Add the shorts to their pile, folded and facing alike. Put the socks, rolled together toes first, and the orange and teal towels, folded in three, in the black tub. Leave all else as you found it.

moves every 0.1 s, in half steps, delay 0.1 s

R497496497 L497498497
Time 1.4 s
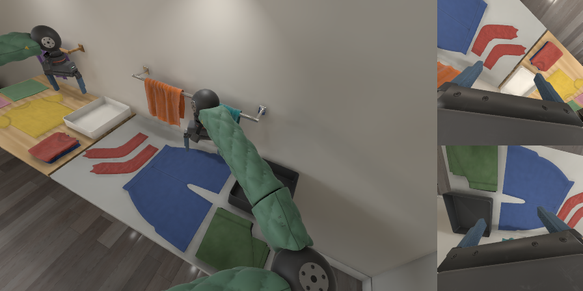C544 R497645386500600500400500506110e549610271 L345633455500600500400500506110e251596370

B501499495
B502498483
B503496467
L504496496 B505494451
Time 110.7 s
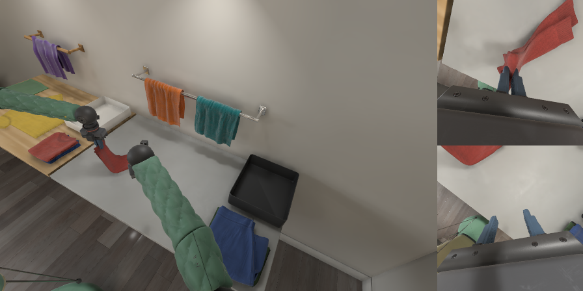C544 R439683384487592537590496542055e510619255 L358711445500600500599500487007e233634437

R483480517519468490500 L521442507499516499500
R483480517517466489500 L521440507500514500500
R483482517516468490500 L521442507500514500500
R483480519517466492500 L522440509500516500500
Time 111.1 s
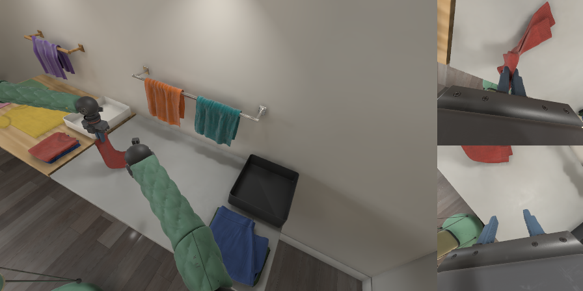C544 R437680387484589544579485559055e510619255 L362700447500600499598500478007e237629438

R483480517517466492500 L520442506500516500500
R483480517519468490500 L518444505501516499500
R483480517519468490500 L514446503501516499500
R481480518519470488500 L510448504500518500500
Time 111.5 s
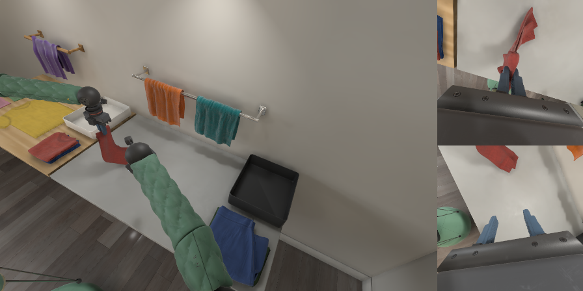C544 R433676391478583551559470575055e510620255 L368687448500600500594500466006e241624439

R481480518522470485500 L511446506500522500500
R480480517522472485500 L510448504500526500500e528478503
R480482517522472485500e500498517 L510448504500526500500e521478502
R481480518522472485500 L508446503500526500500e521480502
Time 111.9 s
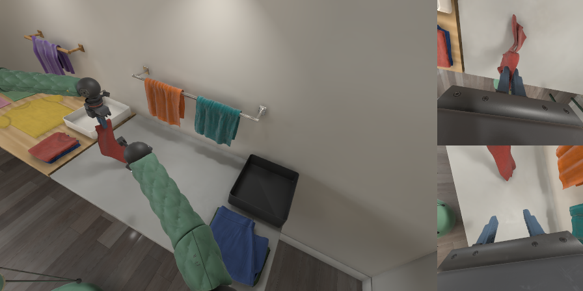C544 R430672395474578557539454580055e510620256 L370677450500600500588500452006e244619439

R481480518522474485500 L508448503500526500500
R480482519522472485500 L508448503500526500500
R478482518522472485500 L507452504500524500500
R480482517522472485500 L506452503500526500500
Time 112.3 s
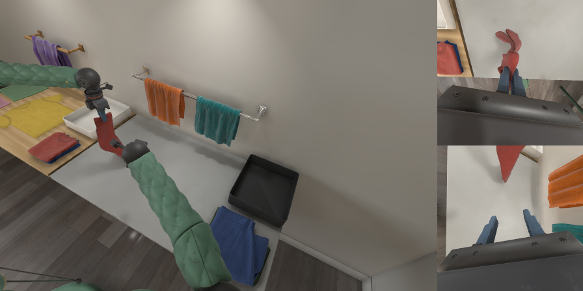C544 R427669399470572563517439577055e510620257 L373667450500600500578500437006e247614439

R480482517522474485500 L506456500499526499500
R481482518522474485500 L504460499500526500500
R478480518523472483500e498498524 L503464500500526500500
R478482518523474483500 L503468500501526499500
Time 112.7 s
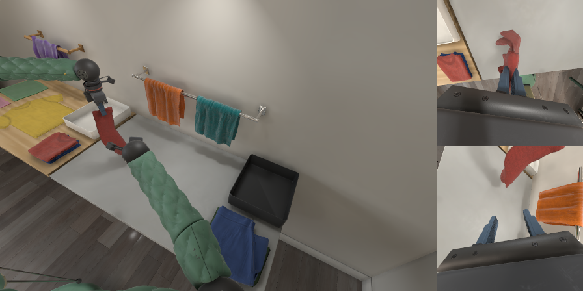C544 R423666403465565567495427568055e510620259 L375658451500600499565500424006e248611439

R478482518523474483500 L501472499501526499500
R478482518523476483500 L501476496500526500500
R478480518526478481500 L501476496500528500500
R478482518526480481500 L500476497500528500500
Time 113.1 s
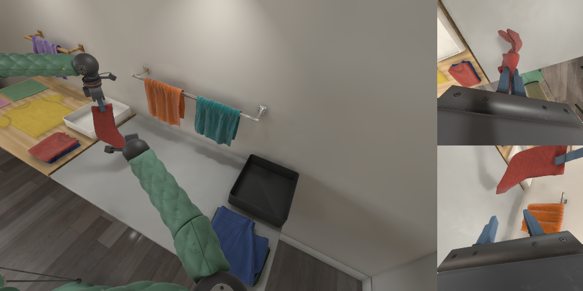C544 R420663407460558570474419553055e509620262 L376652451500600500549500413006e250609439

R478484518526480481500 L500476497500530500500
R478484518526480481500e497498528 L500478497499530499500
R478484518526480481500 L500482497500528500500e516500502
R477482519526480481500 L499482496500528500500e516498502
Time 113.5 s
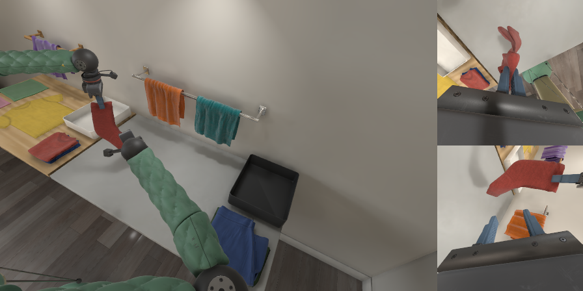C544 R416660411457551574457416532055e509620265 L376648451500600500530500405006e251608439

R477482519526480481500 L500482497500530500500e516498502
R477484519527478479500 L500486497500530500500e516502502
R477482519526478481500 L500486497500528500500
R477482519526480481500 L500488497500528500500
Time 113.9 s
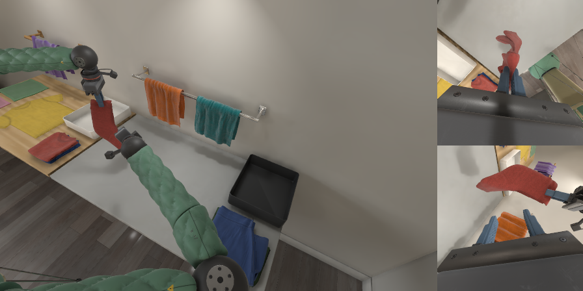C544 R412657415452543576442419509055e509619269 L377645450500600500510500401006e252606439

R476482518526480481500 L500490497500528500500
R476484518527482479500 L500494497500530497500
R476482518527484479500 L500494497500530497500
R473484518529484481500 L497496497499530496500
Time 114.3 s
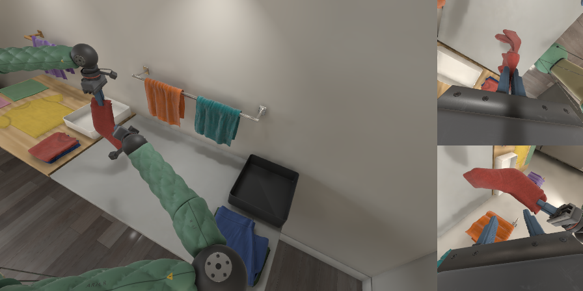C544 R408654420446536576431429485055e508617274 L378644450500600500490500401006e252606439

R474484519530486479500 L499494496497530497500
R476486518530488479500 L500496497497528497500
R476486518529488481500 L503496497499528496500
R474484519531486481500 L500494497499528496500
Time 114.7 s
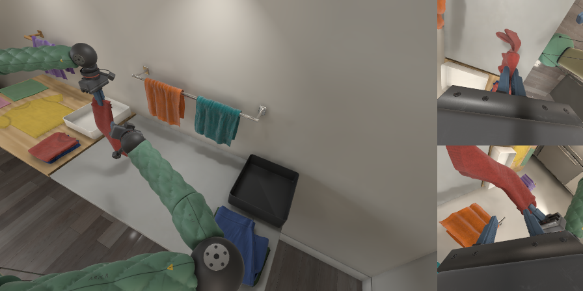C544 R404651424443528577424445464055e507619278 L378644450502600498469499405006e252608439

R473482521531486481500 L497494497499530496500
R474482519530488479500 L499496499499528496500
R474482519530488479500 L500496497499528496500
R473486518530486479500 L501496496497530497500
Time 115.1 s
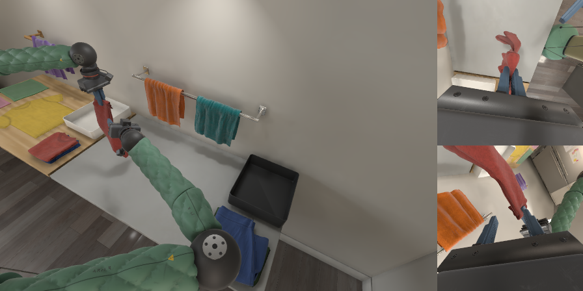C544 R400648428439519577422466447055e506621283 L379643450504600497450499413006e252610439

R476486518530486482500 L500498497497528497500
R477486517527488482500 L500498497500526497500
R478486515524490485500 L499496499500522497500
R483486511519492488500 L499494496500518497500e513504502
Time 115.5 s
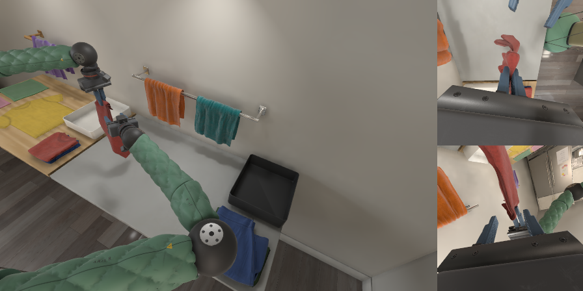C544 R396645432434512574425488435055e504620289 L379643450505600494434499425006e252611440

R487492507511496492500 L497496497499512499500
R491494503507498496500 L497496497
L497496497500502500500
hold
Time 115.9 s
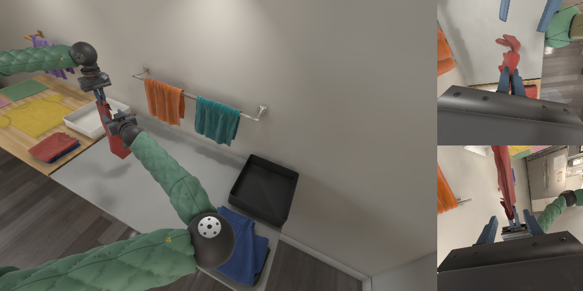C544 R393644434432509573427500432055e504620292 L379643449506600493428499431006e252611440

hold
L499498499
hold
hold
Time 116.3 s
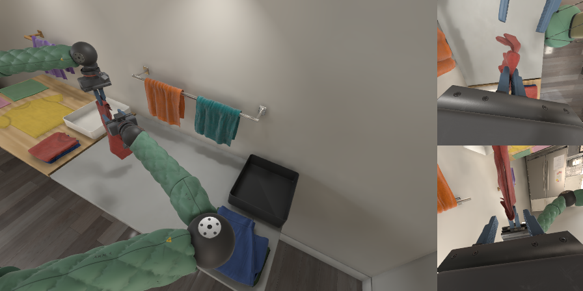C544 R393644434432509572427500431055e504621292 L380643449505600493428499431006e252611440

R494498497
hold
hold
hold
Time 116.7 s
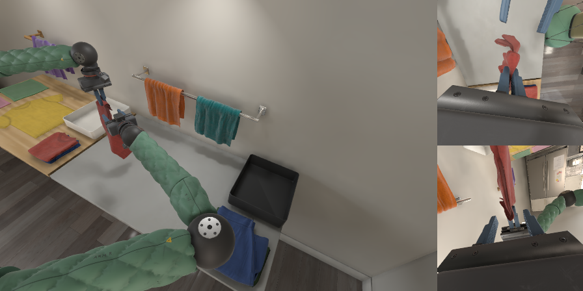C544 R393644434432509572427500431055e504621292 L380643449505600493428499431006e252611440

hold
hold
hold
hold
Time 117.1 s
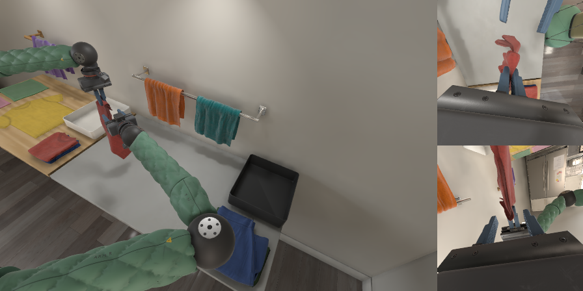C544 R393644434432509573427500431055e504621292 L380643449505600493428499431006e252611440

hold
hold
hold
hold
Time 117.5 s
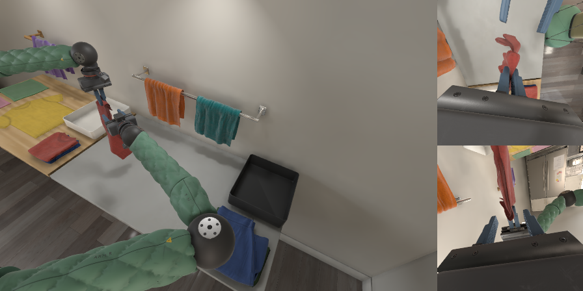C544 R393644434432509573427500431055e504621292 L380643449505600493428499431006e252611440

hold
R493498504
R487500510
R480502517
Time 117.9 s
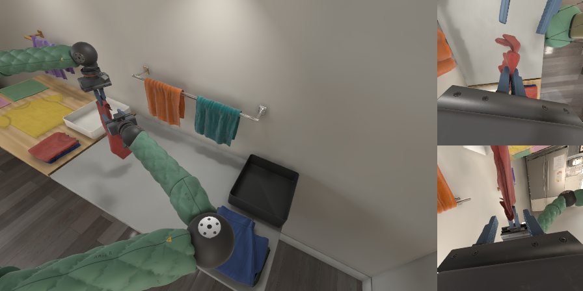C544 R393644435432509572427500431055e503621293 L380643449505600493428499431006e252611440

R475506524
R471506528
R467504532
R465504533
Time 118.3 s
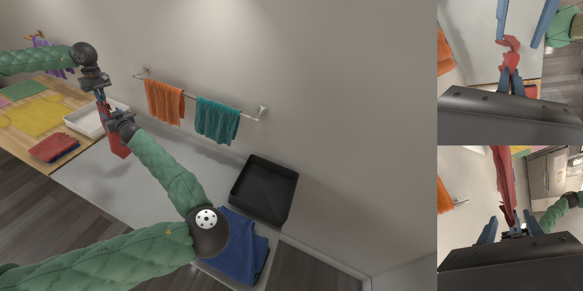C544 R388646440432509572427500431055e501625299 L380643449505600493428499431006e252611440

R463502533
R464502532
R465502530
R468500528
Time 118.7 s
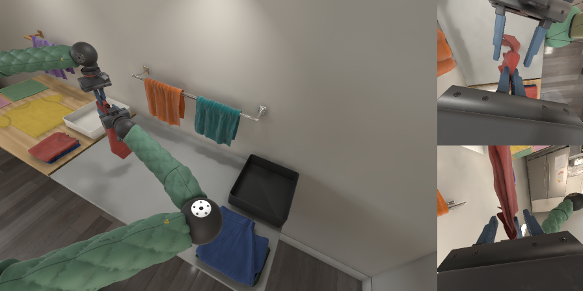C544 R381646448432509572427500431055e498629308 L380643449505600493428499431006e252611440

R473500524
R477498517
R484498512
hold
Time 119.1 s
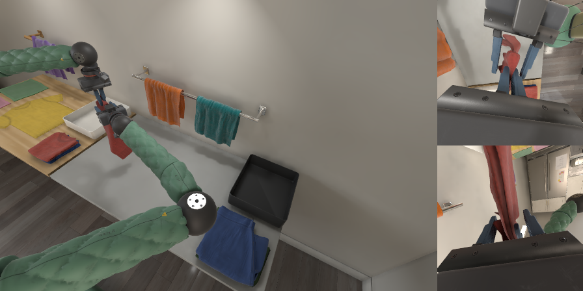C544 R377647453432509572427500431055e494633314 L379643449506600493428499431006e252611440

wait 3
R497498497
hold
R497498497500500500473
hold
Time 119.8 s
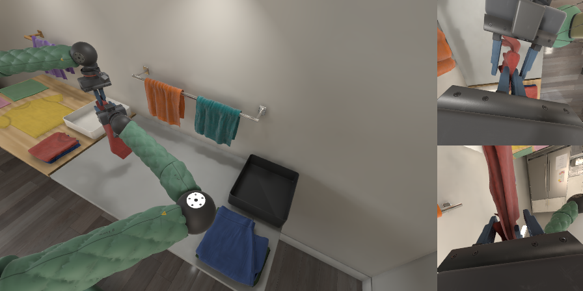C544 R376647453432509573427500431055e494633316 L379643449506600493428499431006e252611439

hold
hold
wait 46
R497498497500500500490
R497498497500500500490
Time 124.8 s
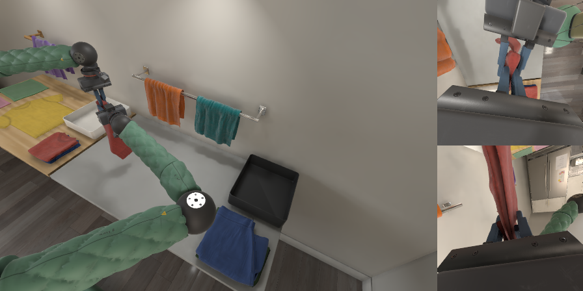C544 R376647453432509573427500431028e494633316 L379643449506600493428499431006e252611440

R497498497500500500490
R497496497500500500491
R497496497500500500491
hold
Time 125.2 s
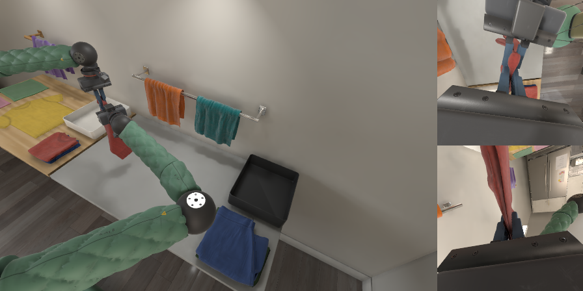C544 R376647453432509573427500431009e494633316 L379643449506600493428499431006e252611440

hold
hold
hold
hold
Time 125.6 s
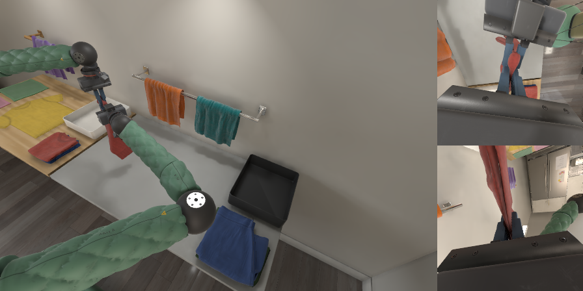C544 R376647453432509572427500431009e494633316 L379643449506600493428499431006e252611440

hold
hold
hold
hold
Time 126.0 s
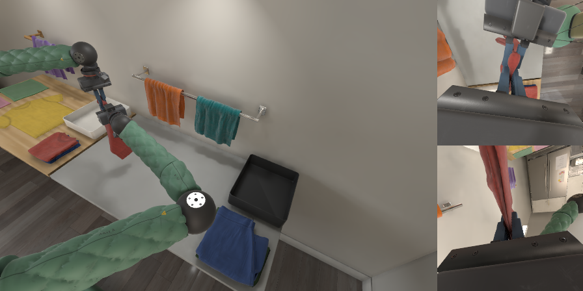C544 R376647453432509572427500431009e494633316 L379643449505600493428499431006e252611440

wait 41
R499498496
hold
hold
hold
hold
hold
hold
L499496499501500499509
L499494499501500499524
R497496497500500500495
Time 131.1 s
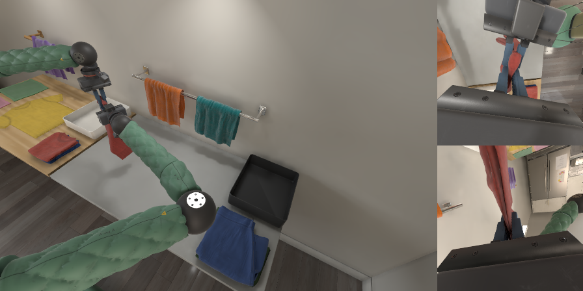C544 R376647453432509572427500431009e494633316 L379643449506600494428500431021e252611440

L499492496
hold
hold
hold
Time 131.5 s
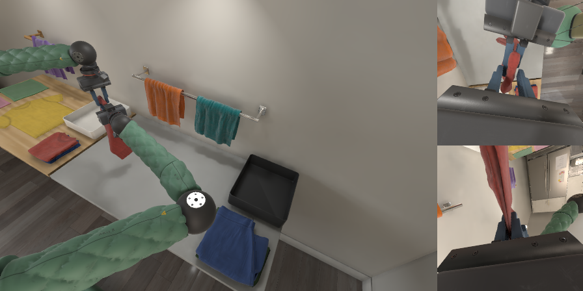C544 R376647453432509572427500431006e494633316 L379642449506600494428500431030e252611439

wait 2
L499484499
L499470499499500501503
L497454500
L494450500499502501505
L489458503497502497500
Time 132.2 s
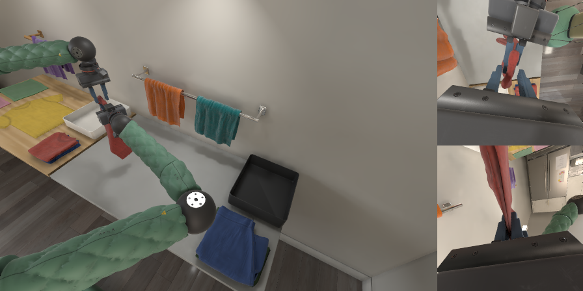C544 R376647453432509572427500431006e494633316 L379637450506600493428499431033e253609439

L484470507494500494504
L474484514492498491500
L464490521490500490504
L450494529487500490500
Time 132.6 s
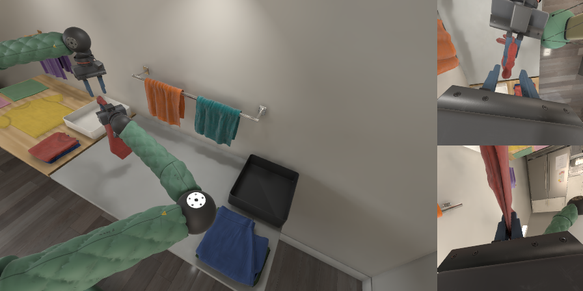C544 R376647453432509572427500431006e494633316 L376631451509599490427499431042e250608439

L443496533487500490503e458524496
L440496536490500490500e456522495
L443496533492500491500e465520495
L456496526493500493500e477516497
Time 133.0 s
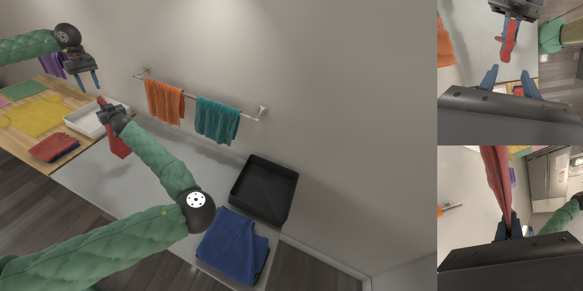C544 R376647453432509572427500431006e494633316 L365631458516597482427499432049e238612437

L467496521e487514498
L484496507499500499500
hold
hold
